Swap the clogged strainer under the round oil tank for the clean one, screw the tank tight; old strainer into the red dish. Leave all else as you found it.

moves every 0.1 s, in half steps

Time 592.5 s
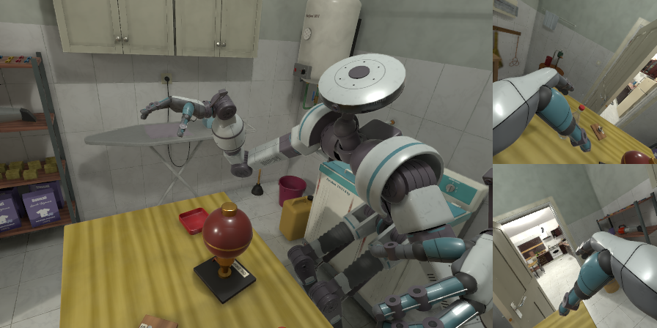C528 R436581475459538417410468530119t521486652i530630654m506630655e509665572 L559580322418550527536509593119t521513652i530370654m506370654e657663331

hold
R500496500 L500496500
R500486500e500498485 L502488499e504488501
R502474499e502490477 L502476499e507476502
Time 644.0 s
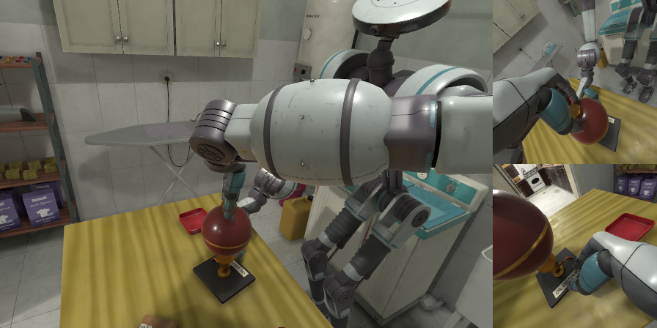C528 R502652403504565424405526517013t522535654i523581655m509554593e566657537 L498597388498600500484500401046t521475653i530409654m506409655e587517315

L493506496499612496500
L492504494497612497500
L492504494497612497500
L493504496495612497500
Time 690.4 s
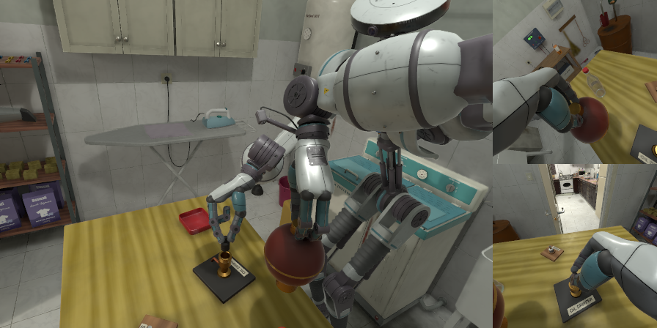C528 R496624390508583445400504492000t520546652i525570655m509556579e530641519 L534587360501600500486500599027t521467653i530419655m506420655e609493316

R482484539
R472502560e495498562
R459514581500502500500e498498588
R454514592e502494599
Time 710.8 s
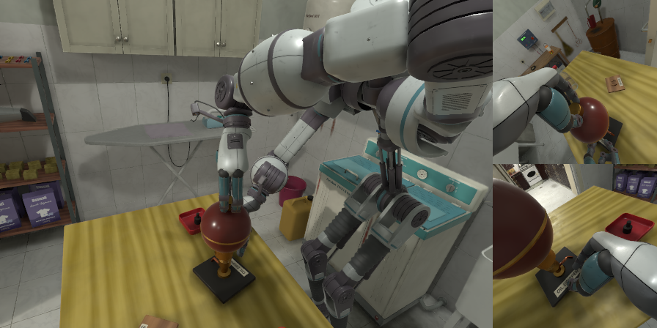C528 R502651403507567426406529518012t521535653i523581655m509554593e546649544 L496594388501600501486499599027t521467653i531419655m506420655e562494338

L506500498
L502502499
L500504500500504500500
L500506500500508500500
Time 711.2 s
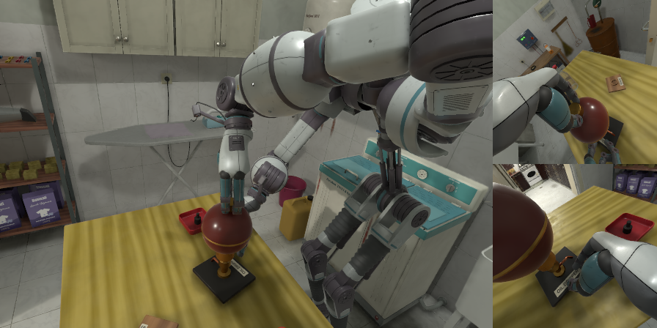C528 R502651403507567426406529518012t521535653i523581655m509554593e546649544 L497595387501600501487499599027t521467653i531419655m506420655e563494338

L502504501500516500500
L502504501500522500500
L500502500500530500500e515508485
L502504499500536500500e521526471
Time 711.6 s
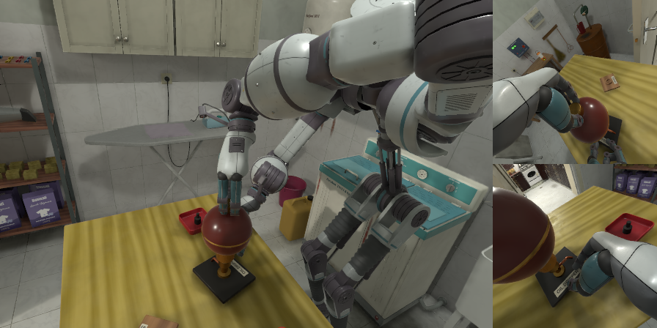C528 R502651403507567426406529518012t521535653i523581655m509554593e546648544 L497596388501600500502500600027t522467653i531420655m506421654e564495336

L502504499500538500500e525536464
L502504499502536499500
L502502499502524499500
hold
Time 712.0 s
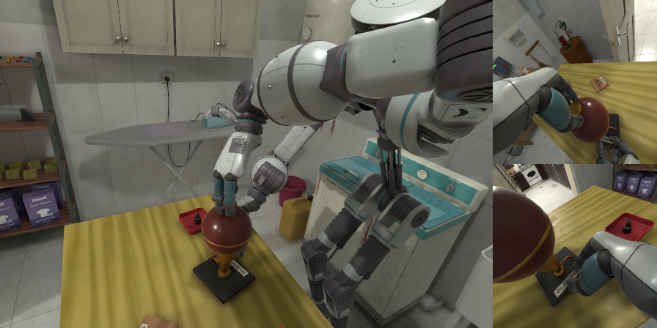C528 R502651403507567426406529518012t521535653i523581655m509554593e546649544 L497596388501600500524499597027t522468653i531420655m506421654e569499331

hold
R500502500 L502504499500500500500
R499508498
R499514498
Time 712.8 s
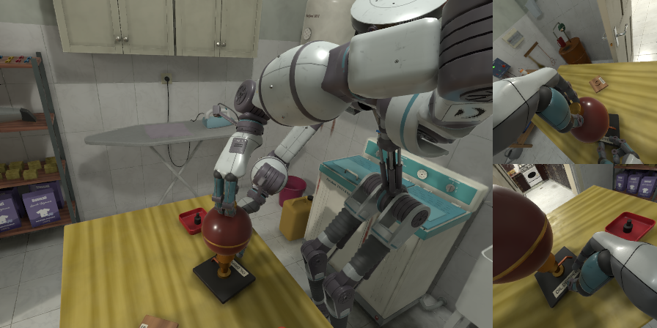C528 R501652403506567426406528518011t521535653i524578654m509554593e547649544 L497596388501600500526500597027t522467653i531420655m506421654e569499331

R502508499i498504501
R502512499i498505501 L502504501500506500500
R502516499i498506502 L501504502500518500500
R502518499 L501504502501528502500
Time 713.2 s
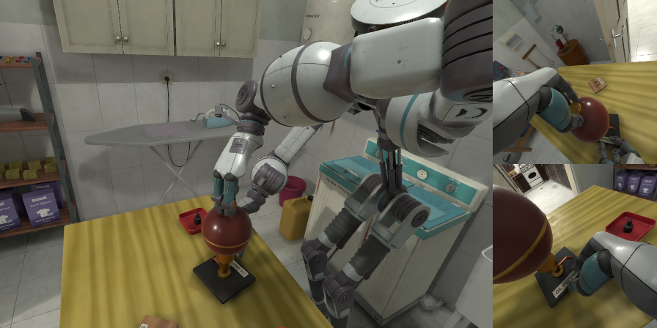C528 R501652403506567426406528517011t521535653i524577654m509554593e547649544 L497596387501600499531500595027t522467653i531419655m506421654e570498330

R504522499i497508502 L501504504502534501500e529508479
R504526499i497509502 L501504504502544501500
R504528499i497511502 L501504504502560499500
R504530499i496512502 L502504506502580499500e583526447
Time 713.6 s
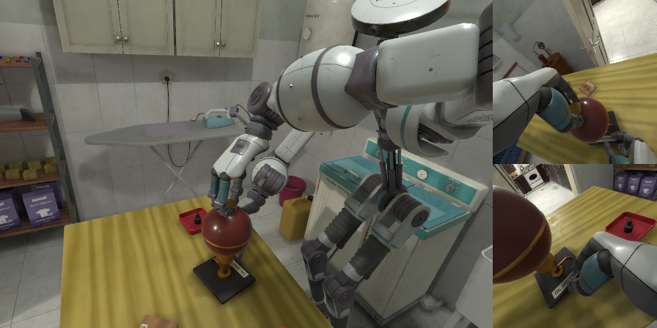C528 R501652403505566425405527517009t521535653i525575654m509554593e548649545 L497596387500600499559501581027t522467653i531419655m506420654e579499325

Ri496514502 L502506506504598499500
Ri495516502 L502506506504604499500
R504528501i494518503 L502506508504600501500
Ri494519503 L502506508504592501500e581516472
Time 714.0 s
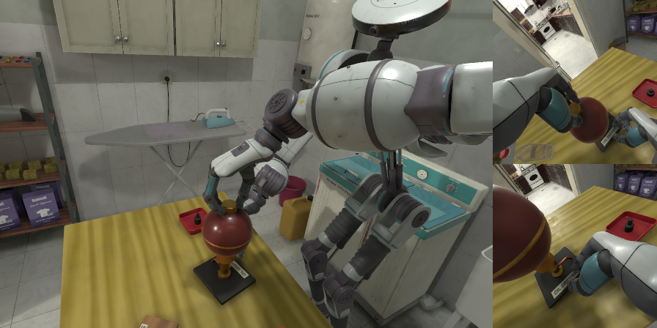C528 R501653402505566425405527517009t521535653i525575653m509554593e548649545 L498596387500600498597500526027t520466653i531419655m506419654e598506314

Ri494520503 L502506508506580498500e558478492
Ri493521503 L502506508505570496500e529448513
R501530504i493522503 L500506508503564497500e508428527
Ri493523503 L500506508504558499500e497426532
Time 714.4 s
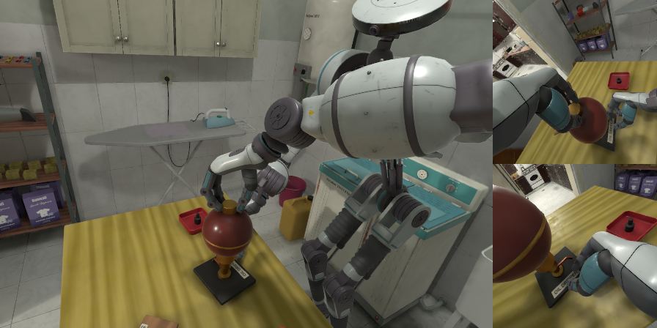C528 R502652402506566425405527517009t521535653i524575653m509554593e548649545 L498596387500600499598500479027t519467653i531420655m506419654e607497315

Ri492525503 L500504506504550499500e492454523
Ri492526503 L498504507501546498500t510462486m501511497
Ri492527502 L497506505501546498500
Ri492528502 L498506507503546497500
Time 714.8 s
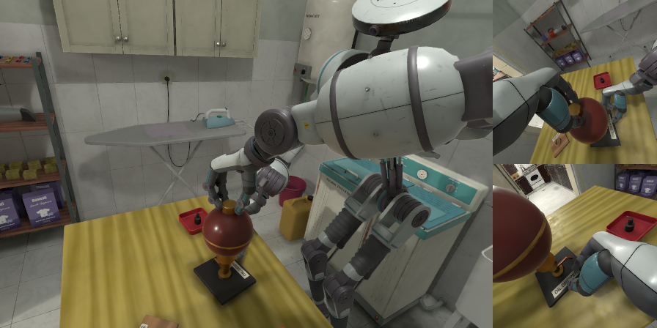C528 R502652402506565425405527517010t521535653i524575654m509554593e548649545 L498596387499600499584500446027t519468653i531421655m506420654e606495316

Ri491529502 L500504506503550497500
Ri491529502 L500504506501558498500
Ri491530502 L498504507502564499500t510461485m501509497
Ri491531502 L498504507503568497500
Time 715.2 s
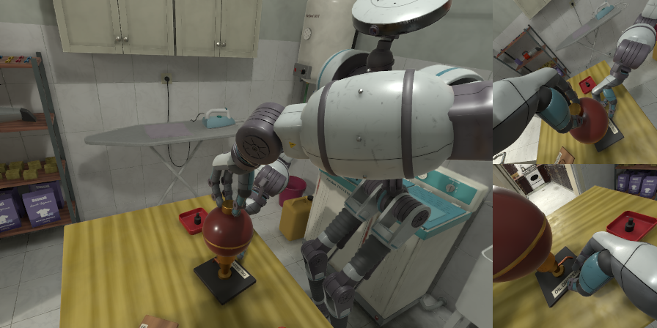C528 R502652402506565425405527516010t521535653i524576653m509554593e548649545 L498596387499600499554500416027t520468653i531421655m506421654e604509311

Ri491532502 L500504506503580497500
Ri491533502 L500506506501592498500
Ri490534502 L499506504501602498500
Ri490535501 L497504505501608496500
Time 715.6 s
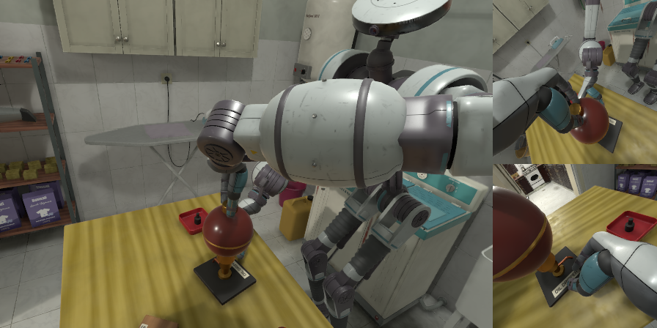C528 R502652402506565425405527516010t521535653i524577654m509554593e548649545 L499596387498600500505500400027t522468653i531421655m506421654e591516314

Ri490535501 L497504505501612496500
R495532506i490536500 L497504503501614496500
L497504503499614496500
Ri490537500 L497504503499612498500
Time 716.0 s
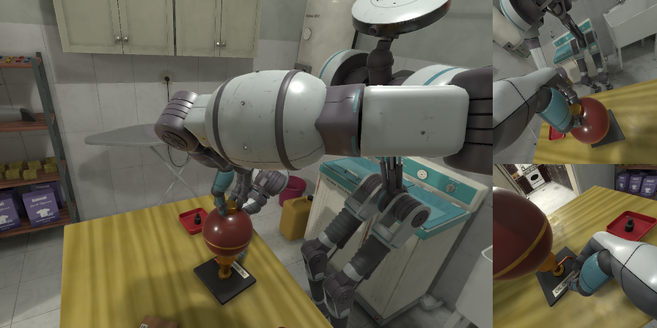C528 R502652402506565425405527516011t521535653i523578654m509554593e548649545 L498596387499600501426499433027t524468653i531420655m506422654e571517323

R495530506i490537500 L497504503499612498500t504460486m500506498
Ri490537500 L496504501499610496500
L496504501497594497500
L497504503497574497500t502460485e468494526
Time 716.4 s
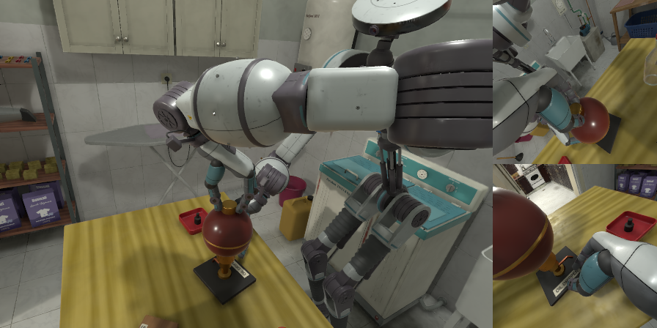C528 R503652402506565425405527516012t521535653i523580654m509554593e548649545 L498597387499600501400499494027t525468653i531420655m506422654e559515332

L497502503498544499500
L496502501499518498500
R494532502
hold
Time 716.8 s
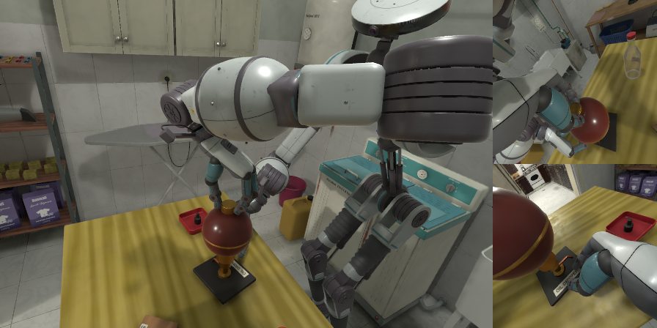C528 R502652403506566425405527516012t521535653i523581654m509554593e548650545 L498597387500600501402499520027t524468653i531420655m506422654e557515333

hold
Ri490534500 L498498501
L498492501t501461485m501507497
hold
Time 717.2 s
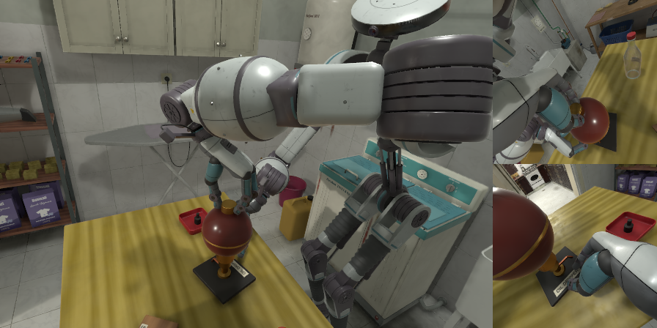C528 R502652403506566425405527517012t521535653i523581655m509554593e548650545 L498597387500600501402500520027t524468653i531420655m506422654e557515334

R496532501
R496530501
Ri491533500
hold
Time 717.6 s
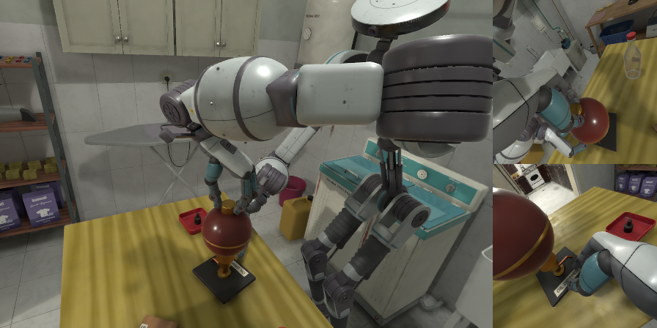C528 R502651403506566425405527517013t521535653i523582655m509554593e548650544 L498596387500600501402500520027t523468653i531420655m506422654e557515334

Ri491532500 L500490500
L500488500
hold
Ri491531500 L501488502
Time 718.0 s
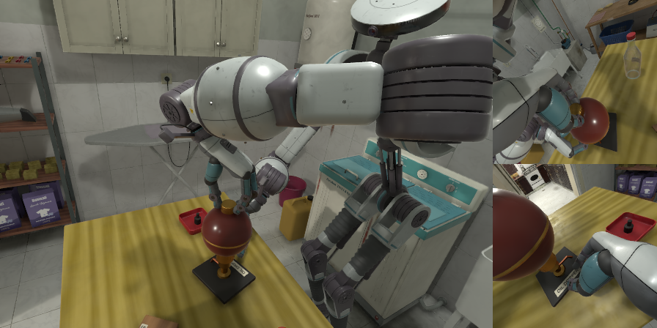C528 R502651403506566425405527517013t521535653i523582655m509554593e548650544 L498596387500600501402500520027t523468653i531420655m506422654e557514334

hold
Ri491530500 Lt501461485
L500492500t500470490i499521492m500505498
L500498500500498500500t500489498i499507498m500502499
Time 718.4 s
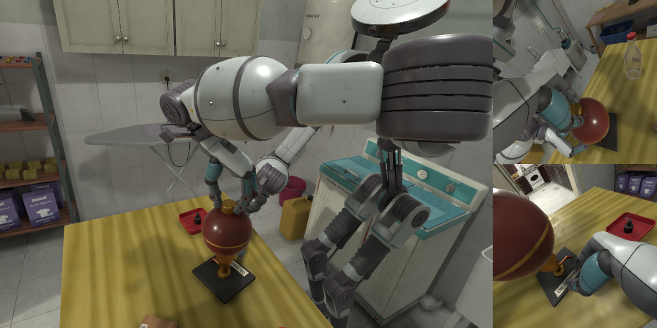C528 R502651403506566425405527517013t521535653i523582655m509554593e548650544 L498596387500600501402500520027t523468653i531420655m506422654e557514334

Ri491529500 L500504500500496500500t501500500i500499500m500499500
R498532501 L498506499500494500500t501500500
Ri492528499 L498508499499492498500t500499499i500499500
Ri492527499 L495508497499484498500t500499499i500499500m500498500
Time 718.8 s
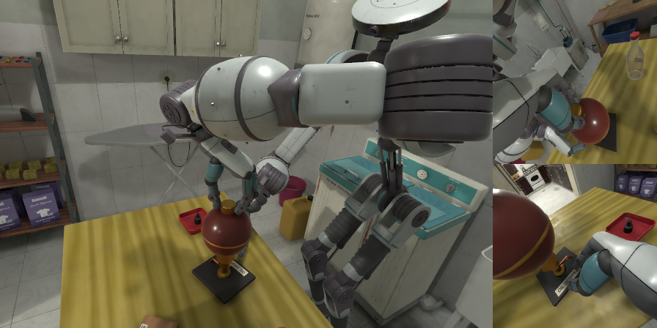C528 R502651403505566425405527517014t521535653i523584656m509554593e548649544 L498597387500600500401500516032t523472654i531419655m506421654e557515333

Ri492526499 L495508497500474500500t500501499i500496500m500496500
Ri492525500 L497506497500454500500t499503500i500493500m500492500
Ri492525500 L497504497500436500500t499506500i499491500m500488500
Ri492524500 L498504499502416499500t498505500m500491500e540516466
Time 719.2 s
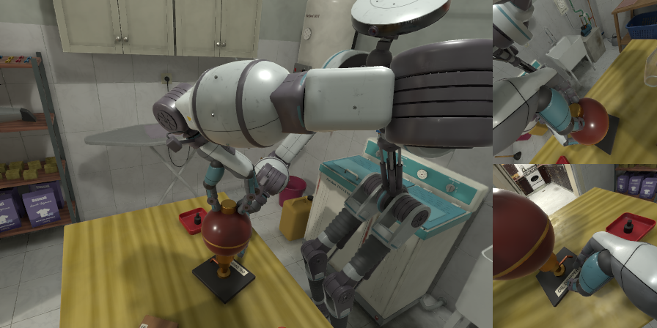C528 R502651403505566425405527517014t521535653i523584655m509554593e548650544 L498597387500600499401500486042t523475653i531412655m506413654e560516331

L498502499502398499500t499501500i499497500m500496500
Ri492523501 L498504499502390499500t499498500
Ri492522501 L498504499502388499500
L498502501502388499500
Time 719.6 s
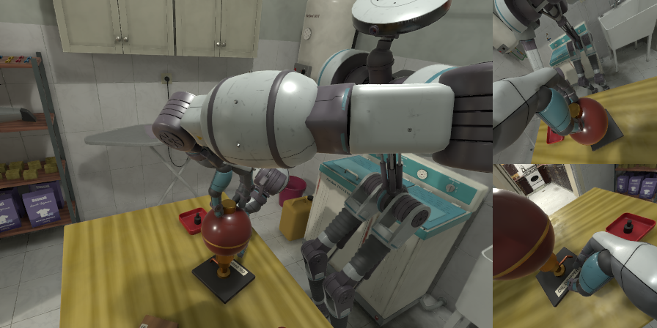C528 R502651403505566425405527517014t521535653i523584655m509554593e548649545 L498598387500600499436499423046t522476653i530409655m506408654e572517322

Ri493521501 L496500501502386501500
Ri493520501 L496502501502386501500
L496502499502388501500
Ri493520500 L496502499502400501500
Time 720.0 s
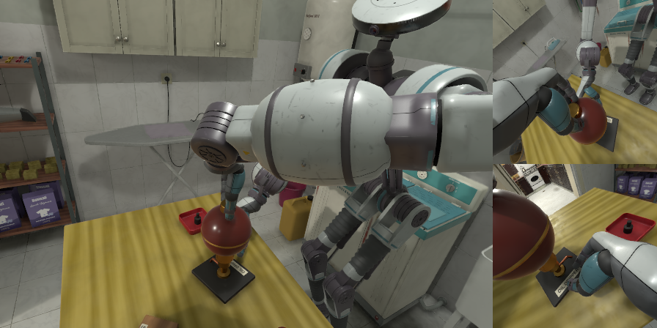C528 R502651403505566425405526517014t521535653i523583656m509554593e548649545 L498598388501600499511499401046t522475653i530409655m506409654e592515313

Ri493519500 L496500501501410504500e577472484
L496500501501420504500
Ri493518501 L496500501501434502500
L496500499501444502500
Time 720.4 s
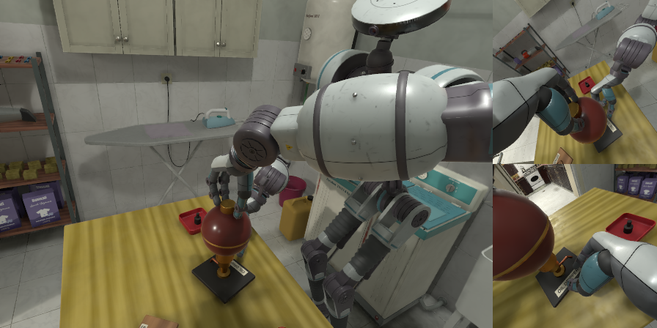C528 R501651403505566425405526517014t521535653i523583655m509554593e548649545 L498597388501600500559499419046t522475653i530409655m506409654e604507312

Ri493518501 L496504499501448502500
Ri493517501 L496504499501450502500
L496502499500452500500e491416540
L496500499498454501500e493446527
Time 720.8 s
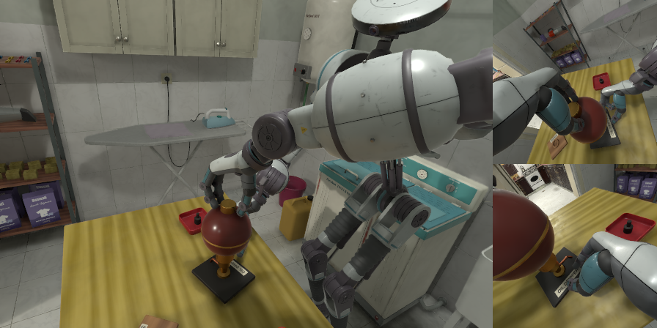C528 R501651403505566425405526517013t521535653i523583655m509554593e548649545 L498598388500600501584500446046t522475653i530409655m506409654e604492318

Ri494517501 L496502499498456501500e501494502
Ri494516501 L497504497500456500500e506530484
L497504497500456500500e503552476
L495504497499444498500e494572471
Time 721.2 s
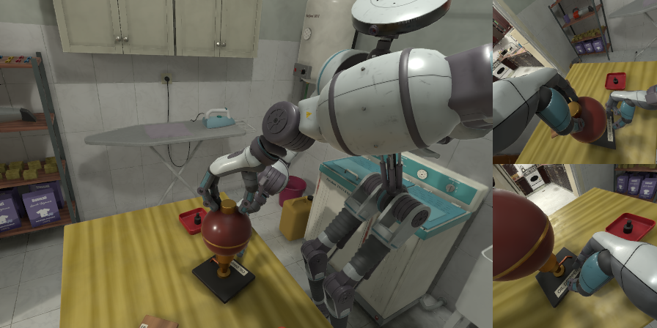C528 R501651403505566425405527517013t521535653i523582655m509554593e548649545 L498597388500600501597500475046t521475653i530409655m506409654e605495316

Ri494516501 L493502498498428501500e478582473
L493502496498414501500e450554494
L495504497498406501500
Ri494516501 L494502500498400499500
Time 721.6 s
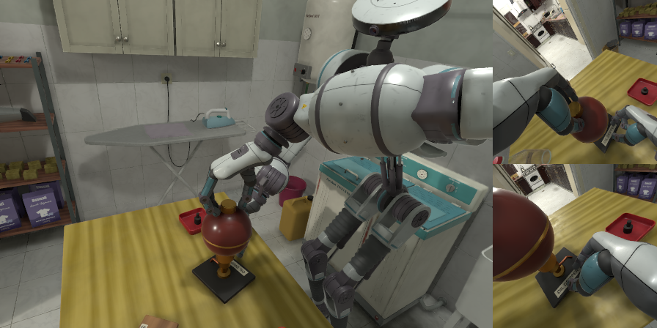C528 R501651403505566425405526517013t521535653i523582655m509554593e548649545 L497597388500600501596500527046t521475653i530409655m506409654e596505315

L494502500498394499500e384468559
R502532499 L495502497498394499500
L497504497497408497500
Ri494516502 L498504499497430497500
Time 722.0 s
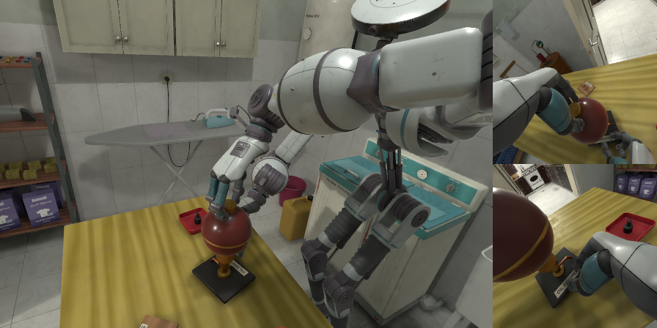C528 R501652403505566425405527517012t521535653i523581654m509554593e548649545 L497597387499600501547500588046t521475653i530409655m506409654e576500326

L498504499497460497500
L499504498
hold
Ri493517502
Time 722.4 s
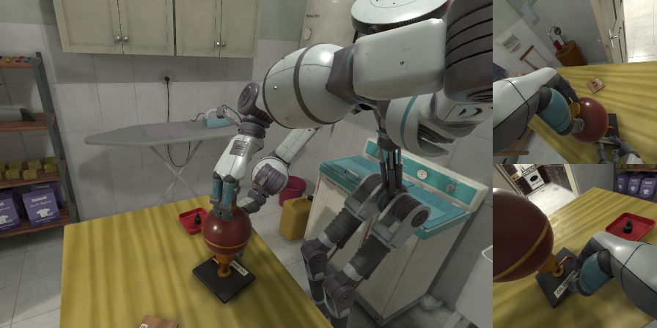C528 R501652403505566425405527517012t521535653i523580655m509554593e548649545 L497597388499600500531500595046t521475653i530409655m506409654e570499330

hold
Ri493517502
Ri493518502 L495504497
L493506496
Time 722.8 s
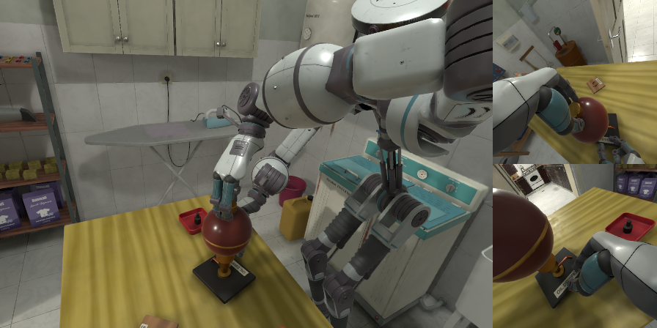C528 R501652403505566425405527517012t521535653i523579655m509554593e548649545 L497597388500600500531500595046t521475653i530409655m506409654e570499330

hold
Ri493519501
hold
Ri493520501
R501532498i493520501
R501536498
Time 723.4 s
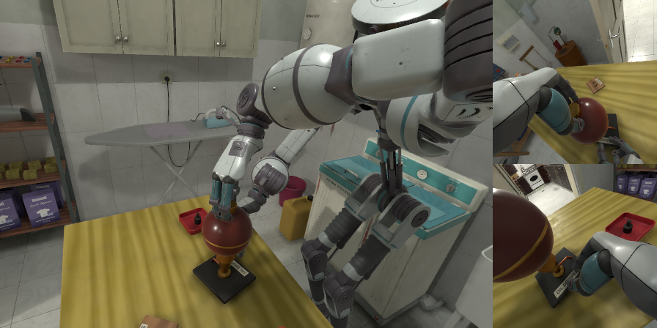C528 R501652403505566425405527517012t521535653i523579655m509554593e548649545 L497598387500600500531500595046t521475653i530409655m506409654e570499330

R501540498i493521500
R502540499
R502540499i493522501
R502540499i493523502
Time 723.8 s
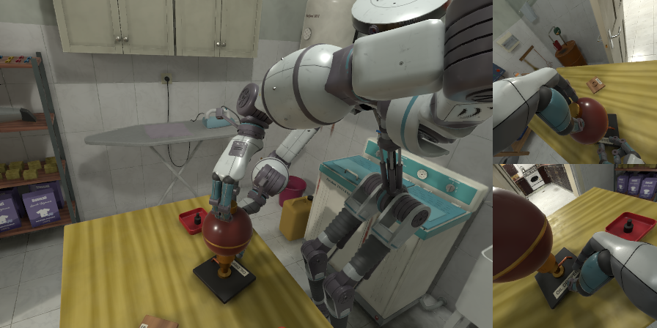C528 R501652403505566425405526517011t521535653i524578653m509554593e548649545 L497598387500600500531500595046t521475653i530409655m506409654e570499330

hold
Ri492524503
Ri492525503 L495504497
hold
R502542499i492526502 L496500499
R501544498i492527502 L498498499
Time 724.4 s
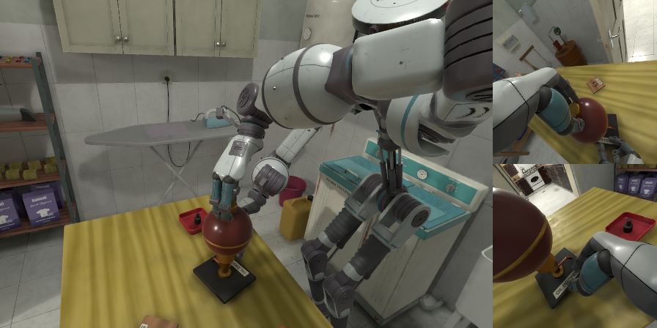C528 R501652403505565424405526517011t521535653i524578654m509554593e548649545 L497597388500600500531500595046t521475653i530409655m506409654e570499330

Ri491528502 L498498499
Ri491529502
hold
Ri491530502
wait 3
Ri491531502 L493504496
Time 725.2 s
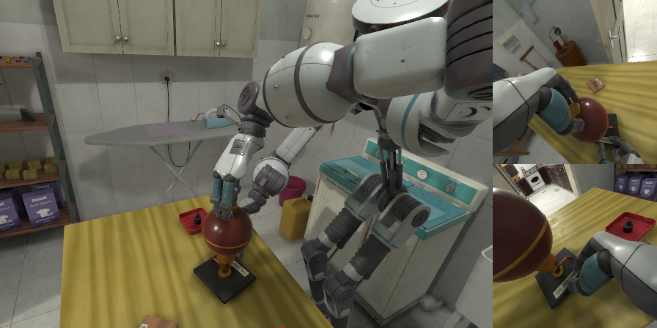C528 R501652403505565424405526517011t521535653i524578654m509554593e549649545 L497597388500600500531500595046t521475653i530409655m506409654e570498330

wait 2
Ri491532501
hold
Ri491533501 Lt500497500i500504500m500503500
Ri490533500 Lt500495500i500506500m500504500
Ri490534500 Li500506500m500505500
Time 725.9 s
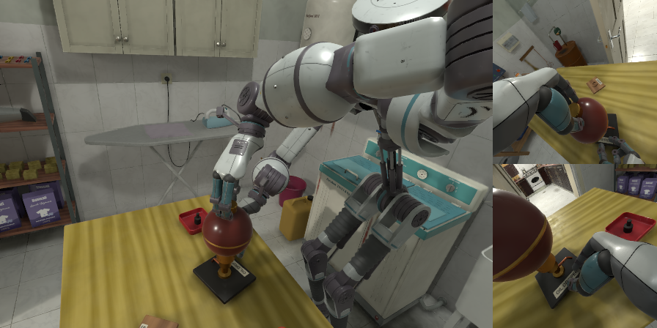C528 R502652403505565424405526517011t521535653i523578655m509554593e549649545 L497597388500600500531500595041t522473653i530412655m506411654e570498330

Lt500496500i500506500m500504500
Ri490535500 Lt500497500i500506500m500504500
Lt500501500i500506500m499504500
Ri490535500 Li500501500m499504500
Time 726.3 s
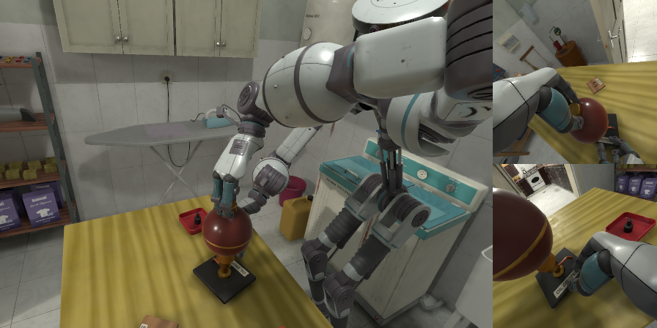C528 R502652403505565424405526517012t521535653i523579654m509554593e549649545 L497597388500600500531500595033t522470653i530418655m506416654e570498330

Lm500505500
L495504497m500505500
Lt500498500i500503499m501500500
Lt501484497i500512497m500504498
Lt502470492i500521493m500509496
Lt503467490i499524492m500511496
